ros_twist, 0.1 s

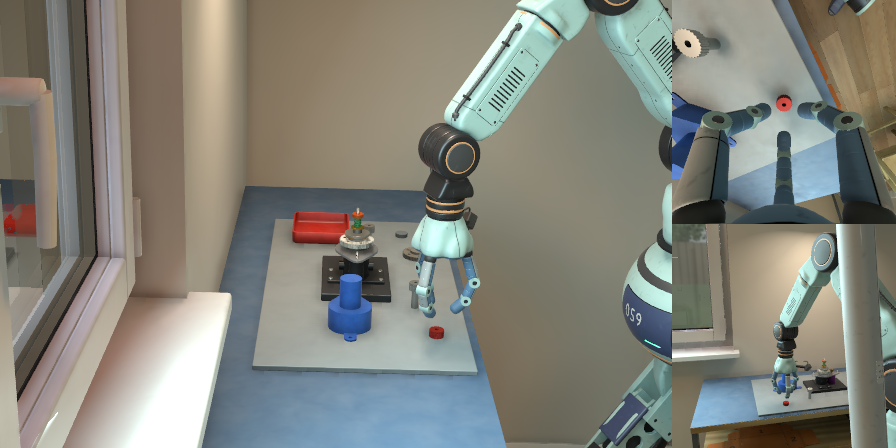R 452 13 66, 0 0 -100, -13 99 0, 36, tips 0 -25 146, 23 13 147, -22 13 146. Base. Camera 1174 1484 781, -33 -88 -34, -94 34 3

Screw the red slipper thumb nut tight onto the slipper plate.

twist: {linear: {x: -0.001, y: 0.003, z: -0.018}, angular: {x: 0.00, y: 0.00, z: 0.00}}
gripper: {position: 0.036}
thumb: {thumb_x: 0.000, thumb_y: 0.000, thumb_z: 0.000}
index: {index_x: 0.000, index_y: 0.000, index_z: 0.000}
middle: {middle_x: 0.000, middle_y: 0.000, middle_z: 0.000}
cmd_vel: {linear: {x: 0.000, y: 0.000}, angular: {z: 0.00}}
